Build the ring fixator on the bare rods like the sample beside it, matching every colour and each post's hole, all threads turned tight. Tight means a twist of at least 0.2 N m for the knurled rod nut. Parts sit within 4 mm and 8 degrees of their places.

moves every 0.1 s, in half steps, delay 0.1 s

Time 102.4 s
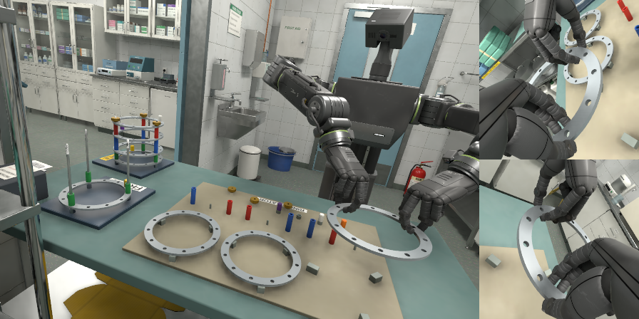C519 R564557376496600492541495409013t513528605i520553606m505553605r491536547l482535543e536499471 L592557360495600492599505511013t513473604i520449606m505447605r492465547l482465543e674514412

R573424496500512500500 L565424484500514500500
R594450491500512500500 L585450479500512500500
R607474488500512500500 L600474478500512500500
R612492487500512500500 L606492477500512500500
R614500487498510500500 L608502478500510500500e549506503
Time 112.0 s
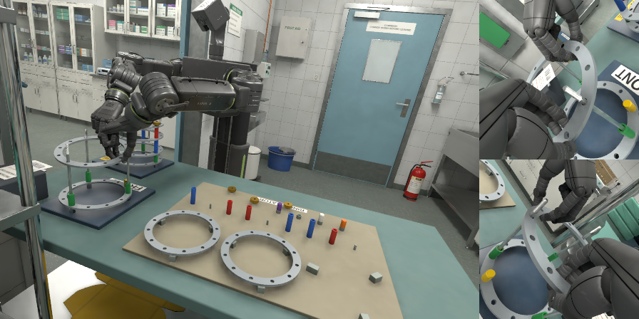C519 R417565436492599494499494400000t513538601i519547604m505547602r491536547l482535543e394515533 L435565410492599494594506467013t512475604i519450605m505449604r492464547l482465543e509520458

R499582504t499500500i500495498 L501582504t501486496i500507497m500504498
R501574504t499502500m500499500 L501574504
R501562504 L501562504
R501544506t500503499i499497499 L501544504
R501530506t500504499i499496500m500498500 L501530506
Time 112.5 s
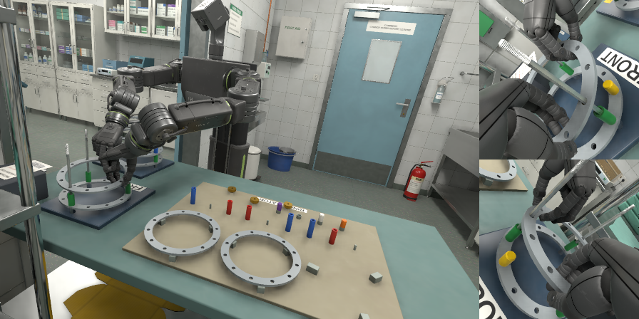C519 R417581436492599494499494400000t512537602i519546603m505546603r491536547l482535543e395528533 L435581410492600494594506468013t513475604i520450605m506449604r492464547l482465543e507528459

R501516506i499496499 L501516506
R501508504t500503499i500496499m500499500 Lt501489497i499506498m499504499
Rt500501500i500499499m500500499 Lt500496499i500502499m500501499
Rt500500499i500501500m500501500 Lt500501500i500499500m500499500
Rt500499500i500502500m500502500 Lt500501500i500499500m500498500
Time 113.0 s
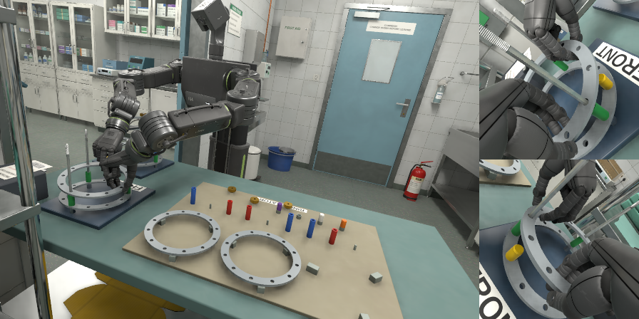C519 R417584436492599494499494400000t512536603i519547604m505545603r491536547l482535543e396530533 L435584410492599494594506468014t513476604i520449605m506448604r492464547l482465543e506530459

Rt500498500i500502500m500503500 Lt500501500i500498500m500498500
Rt500497500i500502500m500504500 Lt500502500i500497500m500497500
Rt500491501i500506501m500507501r500499501l500499501 Lt500505500i500493500m500495500r500501501l500500501
Rt500485501i500510501m500510502l501498502 Lm500496501r500502503
Ri500510501r500499505l500499503 Lt500502500m500497501r500501505l500502504
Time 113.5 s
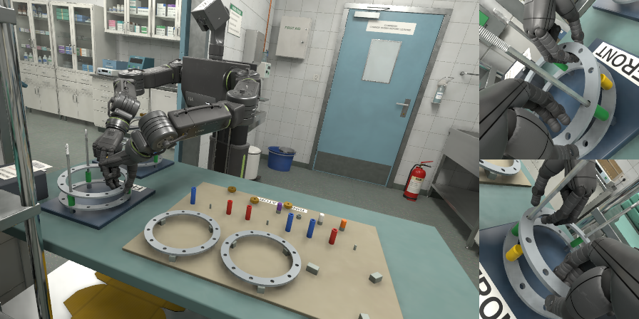C519 R417584436492599494499494400015t512527604i519554605m505554604r491535548l482534543e396531533 L435584410492599494594506468026t513481604i520442605m506443604r492465548l482465543e506530459

Rm501506501r500499504l501498504 Lm500498501r500501503l500501503
Rt500497501i500502501l500499504 Li500499500r500500502l501501504
R499498504r500500502 Lr500500502l501501503
Rl500500502
Rr500500502 Lr500500502
Rl501500501 Ll500500501
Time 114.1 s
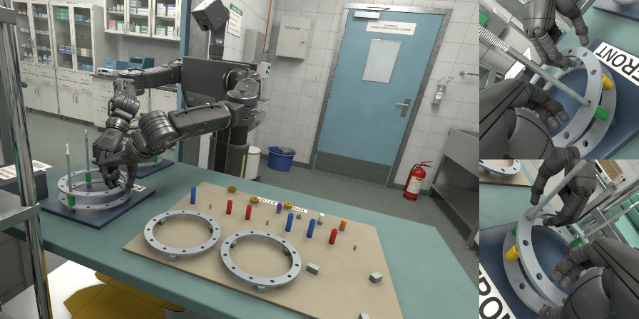C519 R417584436492599494499494400028t512519605i519560606m506560605r491534553l482533549e396530533 L435584410492599494594506468028t513481604i520441605m506441605r492466553l482467549e506530459

Rr500500502l501500501 Lr500500502
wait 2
R499482504t501499500m500501501 L501482504t500499500m500501500
R498462508 L507464506500498500500t500494499i499502500m500503499
R490430518500498500500m500501500 L530446513504492499500t500498500i500501500m500502500
R478406532500494498500 L558438524511482496500t500497500i500501500
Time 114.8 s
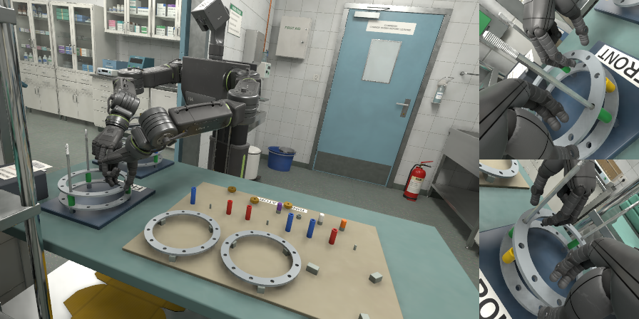C519 R416580436492599494499494400030t513518605i519560606m506561606r491534555l482533550e394528534 L436580410492600495595506469023t513477604i520442605m506443605r492466555l482467550e509528458

R462394551503490497500e429444539 L587450532517472496500t501493498i500503499m500504499r500500498l500500499
R449394568505488495500 L608470537524466495500t500499500i500499500m500501500r499500500l500500501e622476512
R440396581505486495500 L620488540528462494500t500503501i500500501m500499501r500500501l500500501
R435398586506484493500 L624496541528460494500i500500501m500498501
R433400587506484493500 L624500541530458493500
